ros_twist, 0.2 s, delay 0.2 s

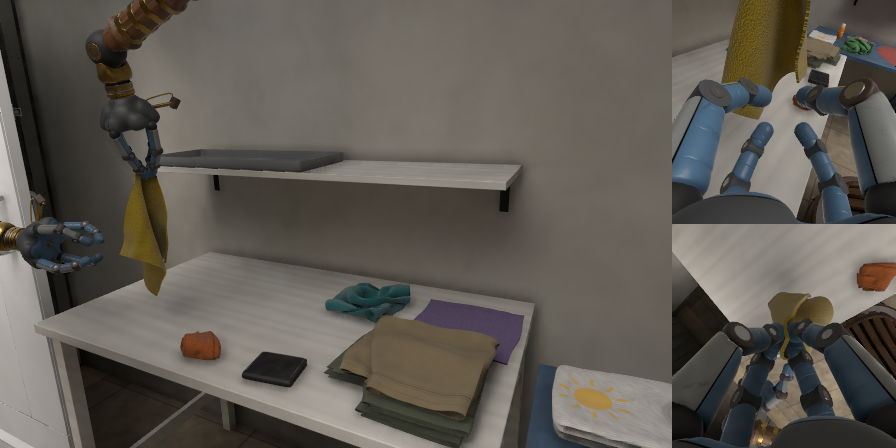R 610 106 410, 24 4 -97, -96 -14 -25, 2, tips 0 -11 179, 12 2 180, 2 11 183, -12 -5 181. L 511 230 215, 37 -92 -15, -49 -33 81, 44, tips 0 32 179, 32 0 179, 0 -32 179, -32 0 178. Base. Camera -153 -836 545, 85 46 -25, 47 -88 -3

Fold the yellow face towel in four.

right_twist: {linear: {x: 0.017, y: 0.015, z: 0.000}, angular: {x: 0.03, y: -0.04, z: 0.27}}
right_gripper: {position: 0.000}
right_thumb: {thumb_x: 0.000, thumb_y: 0.000, thumb_z: 0.000}
right_index: {index_x: 0.000, index_y: 0.000, index_z: 0.000}
right_middle: {middle_x: 0.000, middle_y: 0.000, middle_z: 0.000}
right_ring: {ring_x: 0.000, ring_y: 0.000, ring_z: 0.000}
left_twist: {linear: {x: 0.029, y: -0.063, z: 0.011}, angular: {x: -0.16, y: 0.16, z: -0.01}}
left_gripper: {position: 0.044}
left_thumb: {thumb_x: 0.000, thumb_y: 0.000, thumb_z: 0.000}
left_index: {index_x: 0.000, index_y: 0.000, index_z: 0.000}
left_middle: {middle_x: 0.000, middle_y: 0.000, middle_z: 0.000}
left_ring: {ring_x: 0.000, ring_y: 0.000, ring_z: 0.000}
cmd_vel: {linear: {x: 0.000, y: 0.000}, angular: {z: 0.00}}
